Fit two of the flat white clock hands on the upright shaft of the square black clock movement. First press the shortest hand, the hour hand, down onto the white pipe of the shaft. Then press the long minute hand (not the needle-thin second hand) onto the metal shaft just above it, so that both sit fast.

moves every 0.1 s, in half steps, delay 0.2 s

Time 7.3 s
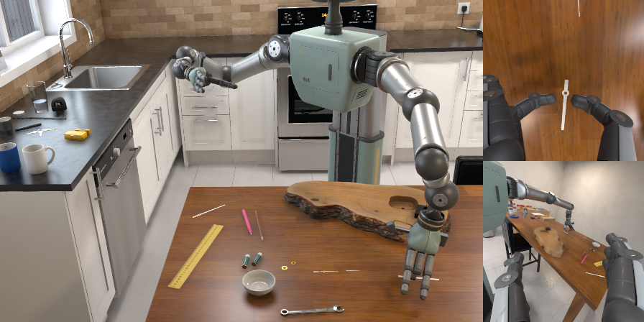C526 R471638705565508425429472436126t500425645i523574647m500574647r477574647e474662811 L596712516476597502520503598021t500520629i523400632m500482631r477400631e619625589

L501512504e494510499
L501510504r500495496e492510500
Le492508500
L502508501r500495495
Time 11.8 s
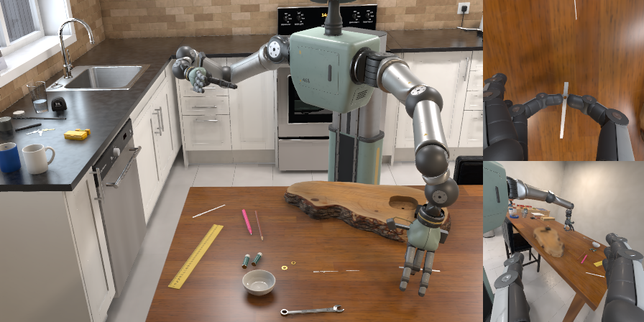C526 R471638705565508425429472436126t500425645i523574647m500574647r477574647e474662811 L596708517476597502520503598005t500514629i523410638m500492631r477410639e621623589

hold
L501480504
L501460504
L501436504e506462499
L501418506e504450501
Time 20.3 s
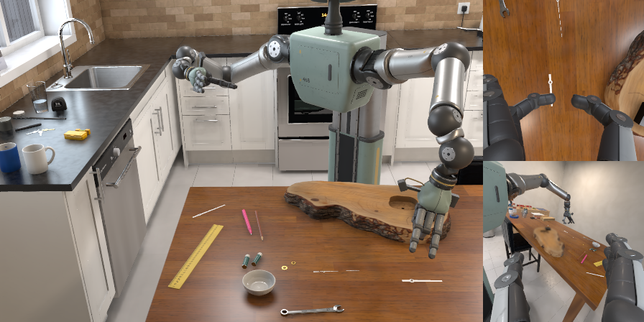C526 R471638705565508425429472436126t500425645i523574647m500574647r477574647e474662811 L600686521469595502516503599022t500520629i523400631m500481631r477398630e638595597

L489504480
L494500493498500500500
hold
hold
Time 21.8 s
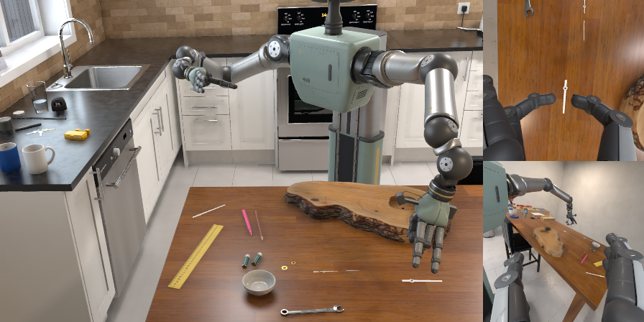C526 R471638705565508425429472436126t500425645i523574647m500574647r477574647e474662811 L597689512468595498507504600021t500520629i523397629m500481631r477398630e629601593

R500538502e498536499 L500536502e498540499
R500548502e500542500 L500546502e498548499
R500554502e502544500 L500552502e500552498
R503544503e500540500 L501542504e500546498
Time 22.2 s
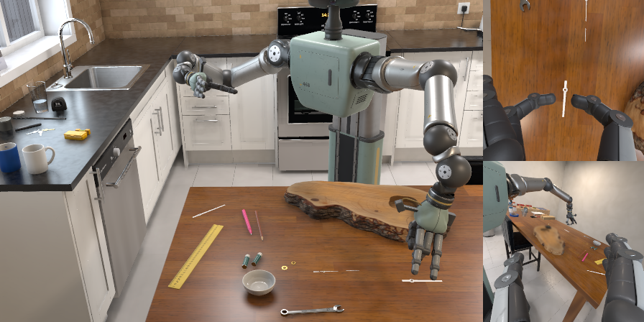C526 R471645705565508425429472436126t500425645i523574647m500574647r477574647e474666811 L597695512468595498507504600021t500520629i523397629m500481631r477398630e630606593

R503538503e498538499 L501536504e498540500
R503528503e495538497 L501528504e498536500
R500514502e495526495 L500514502e496526501
hold
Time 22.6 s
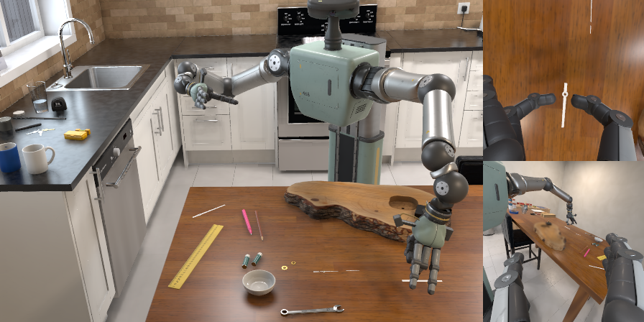C526 R471655705565508425429472435126t500425645i523574647m500574647r477574647e475676812 L597705513468595498507504600021t500520629i523397629m500481631r477398630e630615593

L500496502
hold
hold
L507516504
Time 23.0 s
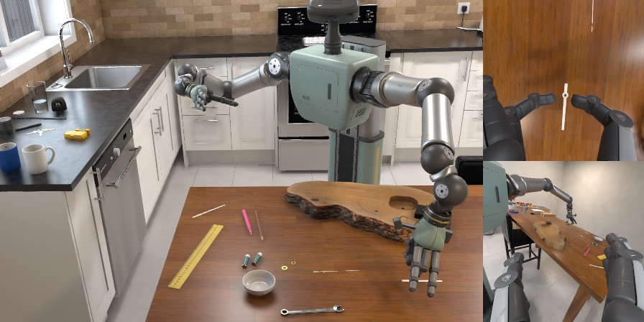C526 R471656705565508425429472436126t500425645i523574647m500574647r477574647e474679811 L597706512468595498507504600021t500520629i523397629m500481631r477398630e630618593

L512534506499498502500
L511542504
L509536502
L505526503
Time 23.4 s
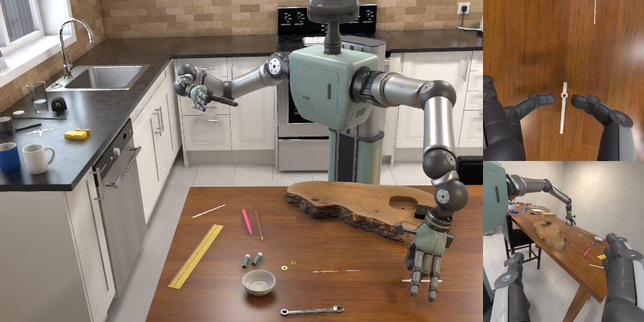C526 R471656705565508425429472436126t500425645i523574647m500574647r477574647e474679811 L598711513467594497506505600021t500520629i523397629m500481631r477398629e631620593

R501500504 L501518504
L501508504
hold
hold
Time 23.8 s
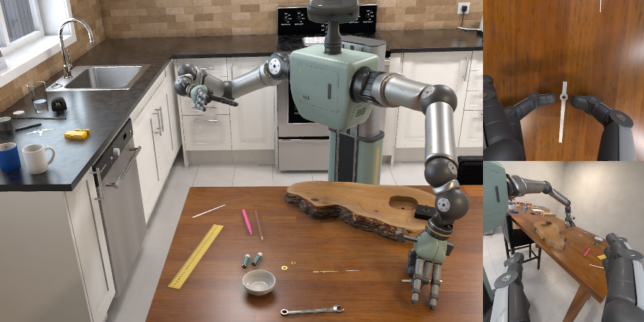C526 R471656705565508425429472436126t500425645i523574647m500574647r477574647e474679811 L599716513467594497506505600020t500519628i523397629m500481631r477397629e632623592

Lm500502500
Lt500497502m500505500
hold
Lm500505500
Lt500497501m500505500
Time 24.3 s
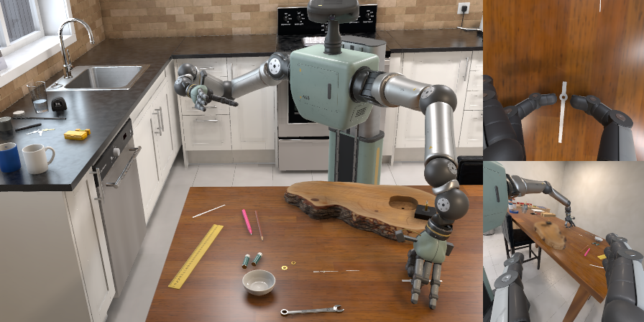C526 R471656705565508425429472436126t500425645i523574647m500574647r477574647e474679811 L599716513467594497506505600017t500518628i523397629m500484631r477397629e632624592

Lm500505500
Lt500497501m500505500
Lm500505500
Lt500497501m500505500
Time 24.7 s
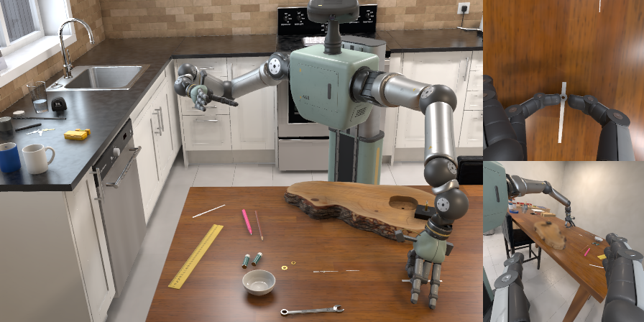C526 R471656705565508425429472436126t500425645i523574647m500574647r477574647e474679811 L598716513467594497506505600008t500515628i523397629m500489630r477397629e632624592

Lt500502501m500501500
Lt500499500i500502502m500503498r500501501
Lt500498499i500506505m500505497r500505504
Lr500507506
Li500506505
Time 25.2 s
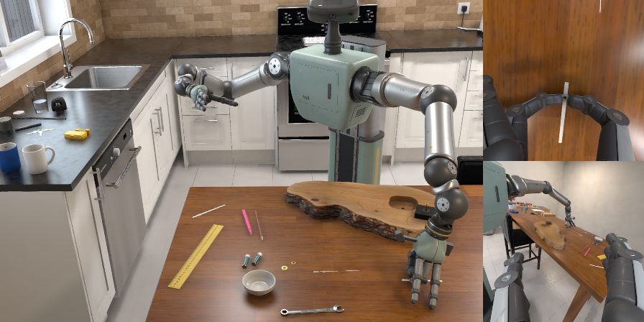C526 R471656705565508425429472436126t500425645i523574647m500574647r477574647e474679811 L598716513467594497506505600005t500515628i523397629m500492631r477397629e632624592

Li500506505r500506505
Li500506505r500506505
Li500506504r500507505
Li500503502
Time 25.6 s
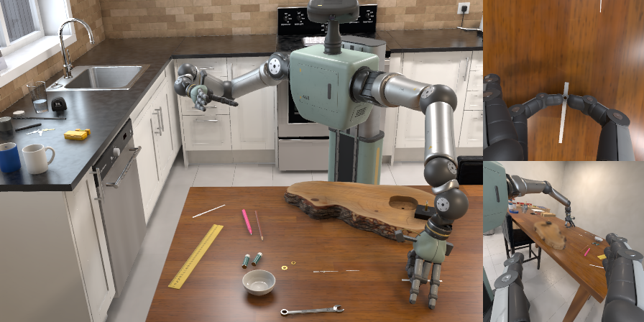C526 R471656705565508425429472436126t500425645i523574647m500574647r477574647e474679811 L598716513467594497506506600005t500515628i523404635m500492630r477399631e632624592

hold
L503500503i500503502
L503494503
L503486503t500497499r500506505
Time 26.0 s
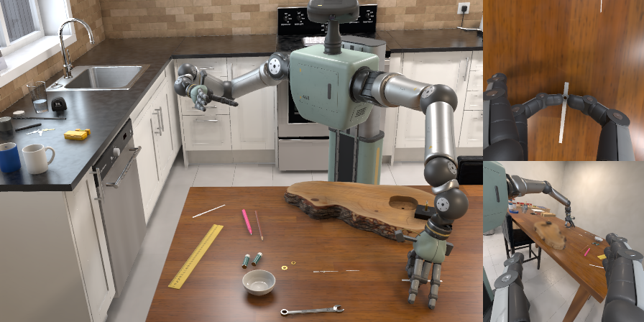C526 R471656705565508425429472436126t500425645i523574647m500574647r477574647e474679811 L598716513467594496506506600005t500515628i523409639m500492630r477401632e632623592

L503480503
L501478504m500504498r500507505
L501476504t500498499i500498499m500503499r500506504
L501476504i500497498m500502500r500504502
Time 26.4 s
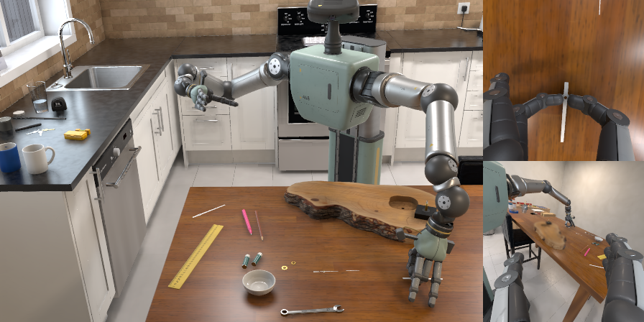C526 R471656704565508425429472435126t500425645i523574647m500574647r477574647e474679811 L599713513467594497506505600005t500515628i523412641m500492630r477406636e632622592

L500478502t500499500i500496497m500501500r500502501
L500486502t500498501i500487490m500501501r500487490
Lt500496501
Lt500495501m500500501
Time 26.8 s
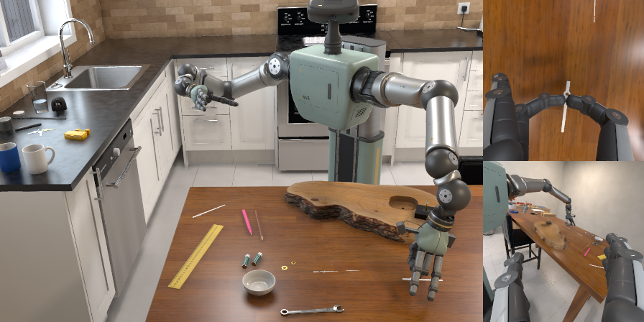C526 R471656705565508425429472436126t500425645i523574647m500574647r477574647e474679811 L599709513467594497506505600000t500513628i523411640m500496629r477411639e632620593

hold
Lt500495500
Lt500499499i500499499m500504498r500501501
Lt500499499i500501501r500504504
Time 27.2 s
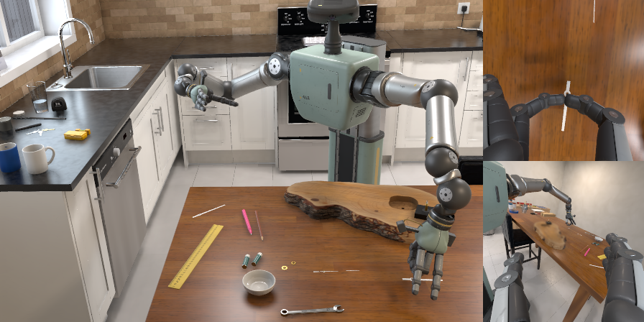C526 R471656705565508425429472436126t500425645i523574647m500574647r477574647e474679811 L599709513467594497506505600000t500510629i523400631m500495631r477398630e632620593

L501496504t500499498r500505504
L499490504500502500500t500502499m500500499r500503502
L499484506500504500500t500507500i500498498m500492500r500499499
L498486509500504500500t500510500i500497497m500487500r500495496
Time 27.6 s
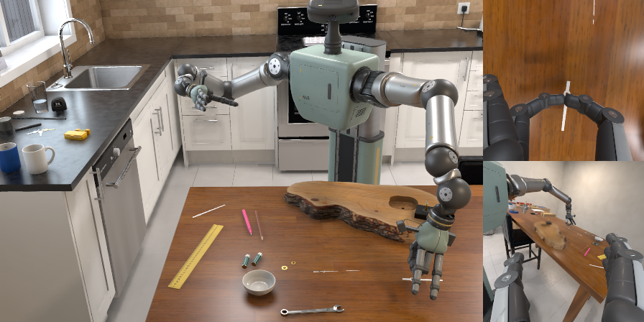C526 R471656705565508425429472436126t500425645i523574647m500574647r477574647e474679811 L599708513467594497506505600000t500509629i523401632m500495631r477402633e632620593

L498492509500504500500t500509500i500497497m500488500
L499496506i500496496m500492500
hold
hold
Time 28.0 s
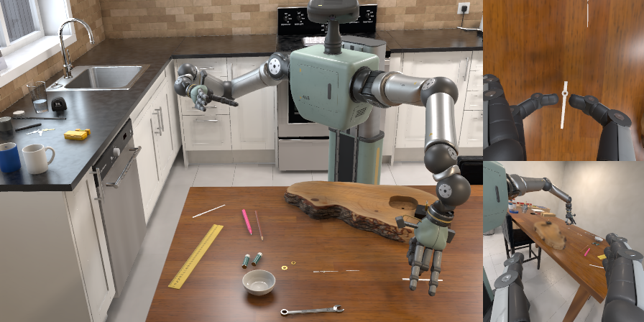C526 R471656705565508425429472436126t500425645i523574647m500574647r477574647e474679811 L598706514467594498509505599016t500518629i523401632m500484630r477398630e632618593

hold
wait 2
L503518503500502498500
L507536503
L507538503500502500500
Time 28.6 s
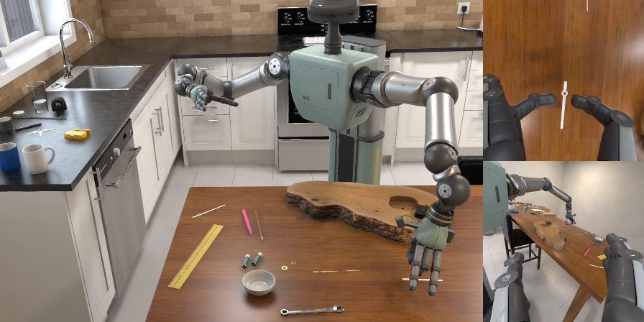C526 R471656705565508425429472436126t500425645i523574647m500574647r477574647e474679811 L598706514467594499509505599021t500520629i523401632m500482631r477398629e632618593

L503534503
L500524502
L502516501
L502510501r500499499
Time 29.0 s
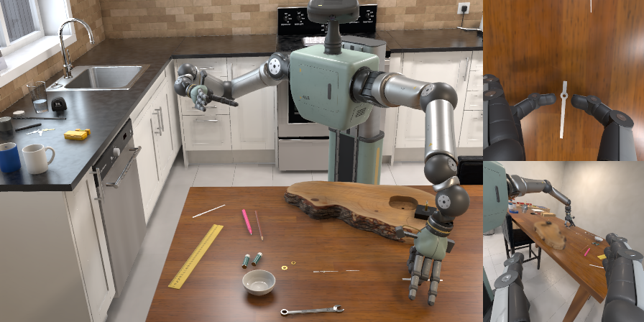C526 R471656705565508425429472436126t500425645i523574647m500574647r477574647e474679811 L599715514468595499511504599021t500520629i523401632m500482631r477398629e632622592

L502508501
Lt500501502
Lt500501503r500501500
Lr500501501
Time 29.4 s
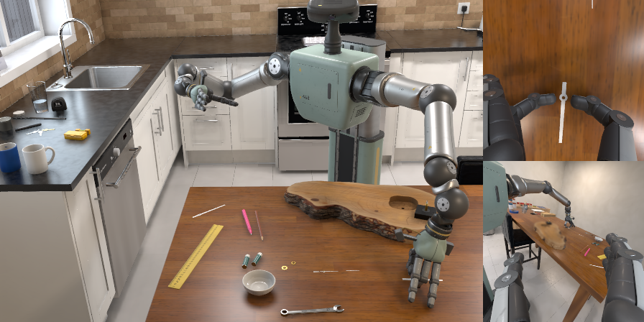C526 R471656705565508425429472436126t500425645i523574647m500574647r477574647e474679811 L599716514467595499511505599020t500519627i523401632m500482630r477397628e632623592

L502504501
L504500499t500502504
hold
L504502499t500502503
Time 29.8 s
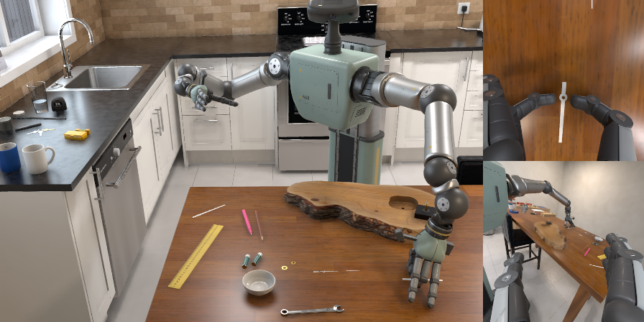C526 R471656705565508425429472436126t500425645i523574647m500574647r477574647e474679811 L599716514468595499511504599020t500519628i523401632m500482630r477397629e632623592

L504506499
L504512499
hold
hold
L504512499
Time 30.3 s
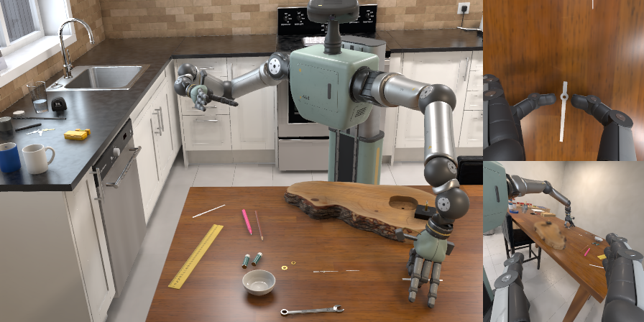C526 R471656705565508425429472436126t500425645i523574647m500574647r477574647e474679811 L599715514467595499511505599021t500520629i523401632m500482630r477397629e631623592

hold
Lt500500501i500497497m500501500
L504510499t500496500m500505500
hold
L504508499m500505500
Lt500497501m500505500
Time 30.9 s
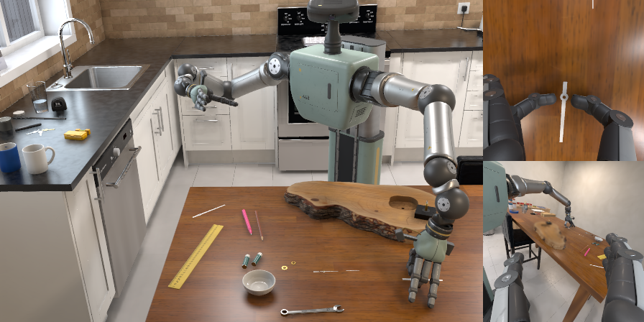C526 R471656705565508425429472436126t500425645i523574647m500574647r477574647e474679811 L599716514468595499511504599019t500520628i523401632m500483630r477397629e631624592

Lm500505500
Lt500498501m500505500
Lt500497501m500505500
Lm500505500
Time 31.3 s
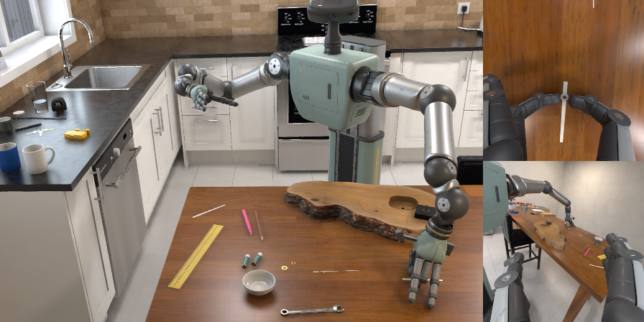C526 R471656705565508425429472436126t500425645i523574647m500574647r477574647e474679811 L599716514468595499511505599010t500516628i523401633m500489630r477397629e631623592

Lt500497501m500504500
Lt500497501m500500501
L504498501t500500501m500502499
L504492501t500499499i500499499m500505497r500503503
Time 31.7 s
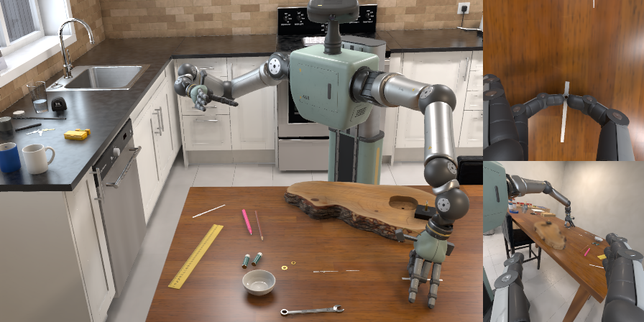C526 R471656705565508425429472436126t500425645i523574647m500574647r477574647e474679811 L599716514467595499511505599003t500514628i523401633m500493630r477397629e631623592

L502484501i500502502m500505497r500506505
L500478502t500498499m500504498r500506505
L501476504i500501501
L501476504r500504503
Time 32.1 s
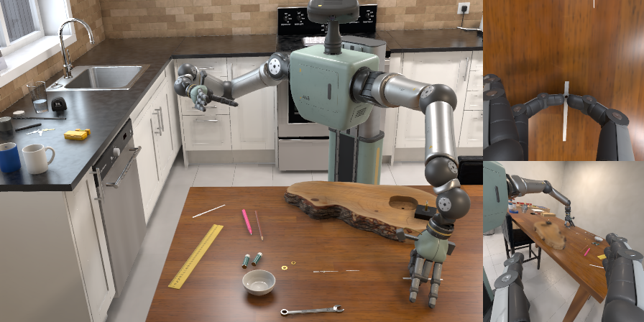C526 R471656704565508425429472435126t500425645i523574647m500574647r477574647e474679811 L600715514468595499511504599003t500514628i523403634m500494630r477400631e632622592

L500476502r500504503
L500478502m500502500
Lt500498500i500501501r500504502
Li500502501m500503499r500504502
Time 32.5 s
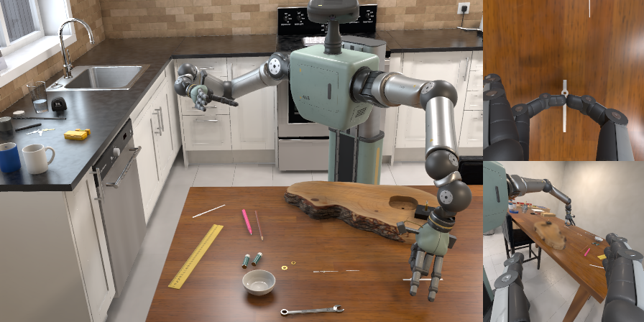C526 R471656705565508425429472436126t500425645i523574647m500574647r477574647e474679811 L600710514467595499511505599000t500513628i523404635m500496629r477405635e632620593

L501498504t500497499i500503502m500504498r500505503
Lt500498500m500502500r500506504
Li500503502r500503502
Lm500502499r500499500
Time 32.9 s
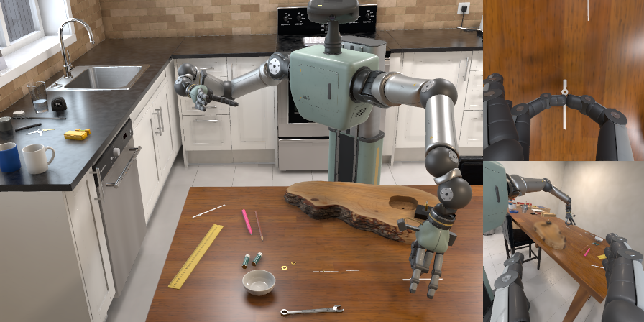C526 R471656705565508425429472436126t500425645i523574647m500574647r477574647e474679811 L599708514467595499511505599000t500512628i523406637m500497629r477411639e632619593

hold
L500496502t500498499r500497498
L499490502500496500500t500501500i500498498m500498500r500496497
L497484505500492500500t500505501i500492494m500490501r500491493
L497488505500494500500t500509501i500489491m500485500r500488491
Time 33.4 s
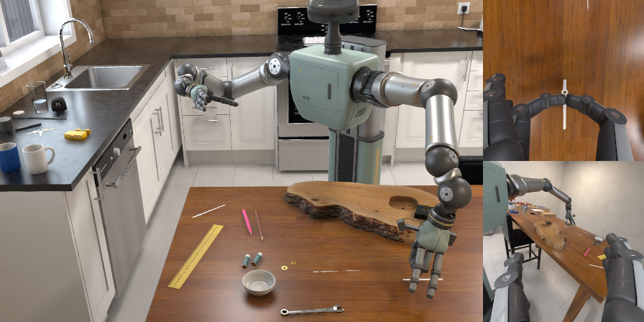C526 R471656705565508425429472436126t500425645i523574647m500574647r477574647e474679811 L599708514467595499511505599000t500512629i523409638m500497630r477410639e632619593

L497494505500494500500t500508500m500487500r500490492
hold
hold
L500498502t500501500i500499499r500497498
